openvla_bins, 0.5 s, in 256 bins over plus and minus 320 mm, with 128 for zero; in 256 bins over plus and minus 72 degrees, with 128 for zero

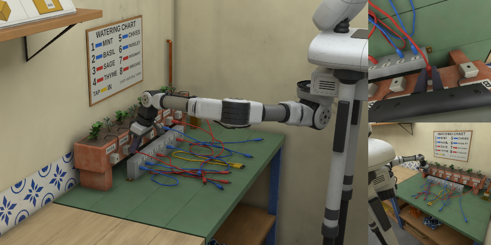R -191 101 2142, -34 84 43, -40 28 -87, 12. Base. Camera 928, 1 -95 -33

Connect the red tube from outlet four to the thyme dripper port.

127 128 128 128 128 128 63 128 128 128
